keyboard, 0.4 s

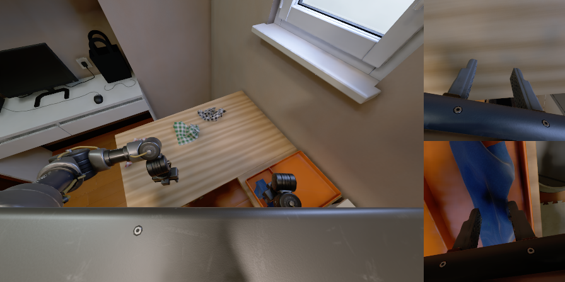R 301 764 134, 10 99 -10, -89 4 -46, 40. L -216 742 216, 0 100 0, 99 0 13, 50. Base. Head 0 58. Camera 825, 0 85 53, 100 0 0

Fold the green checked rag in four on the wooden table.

R> a4 r17 w14 q4 j1
